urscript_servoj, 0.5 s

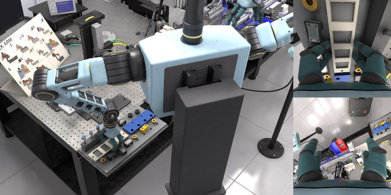R joints 36 120 -11 131 -53 95 120, 290 -347 496, 0 0 -100, 0 100 0, 112, tips 19 -66 131, 19 66 131, -19 66 131, -19 -66 131. L joints 54 61 -122 117 -152 52 117, 240 259 17, 6 4 -100, 87 49 7, 52, tips 19 34 131, 19 -34 131, -19 -34 131, -19 34 131. Torso joints 923. Base. Camera -758 396 1180, 71 -22 -67, -30 -95 0
servoj([0.6323, 2.0887, -0.1907, 2.2791, -0.9306, 1.6509, 2.0892]) # right
rq_move(0) # right
set_thumb([0.019, -0.066, 0.131]) # right
set_index([0.019, 0.066, 0.131]) # right
set_middle([-0.019, 0.066, 0.131]) # right
set_ring([-0.019, -0.066, 0.131]) # right
servoj([0.9498, 1.0642, -2.1355, 2.0345, -2.6546, 0.8996, 2.0347]) # left
rq_move(137) # left
set_thumb([0.019, 0.034, 0.131]) # left
set_index([0.019, -0.034, 0.131]) # left
set_middle([-0.019, -0.034, 0.131]) # left
set_ring([-0.019, 0.034, 0.131]) # left
set_torso([0.923])
set_base([0.000, 0.000, 0.0000])

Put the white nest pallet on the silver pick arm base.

servoj([0.6260, 2.0884, -0.1815, 2.2747, -0.9280, 1.6543, 2.0898]) # right
servoj([0.9770, 1.0592, -2.1685, 2.0357, -2.6602, 0.8888, 2.0534]) # left
rq_move(180) # left
set_thumb([0.019, 0.021, 0.128]) # left
set_index([0.019, -0.015, 0.127]) # left
set_middle([-0.019, -0.015, 0.127]) # left
set_ring([-0.019, 0.015, 0.127]) # left
set_torso([0.922])
set_base([0.000, 0.000, 0.0003])
